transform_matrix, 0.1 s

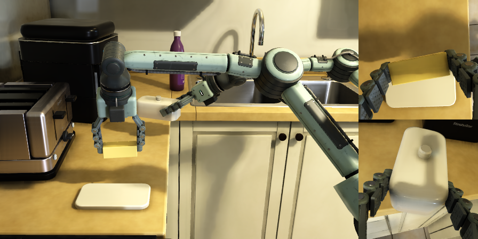R 772 94 1010, 76 36 -54, 43 -90 0, 74. L 638 395 1019, 27 -21 -94, -61 -79 0, 81. Camera -32 873 1403, 65 -67 -36, -71 -70 1
right matrix: 0.489 0.428 0.760 0.772 0.231 -0.904 0.360 0.094 0.841 -0.001 -0.541 1.010; gripper: 0.074
left matrix: 0.747 -0.607 0.271 0.638 -0.571 -0.795 -0.207 0.395 0.341 0.000 -0.940 1.019; gripper: 0.081

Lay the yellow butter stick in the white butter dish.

right matrix: 0.487 0.428 0.762 0.772 0.230 -0.904 0.360 0.094 0.842 0.000 -0.539 1.011; gripper: 0.065
left matrix: 0.700 -0.668 0.254 0.608 -0.628 -0.744 -0.227 0.432 0.341 0.000 -0.940 1.020; gripper: 0.077
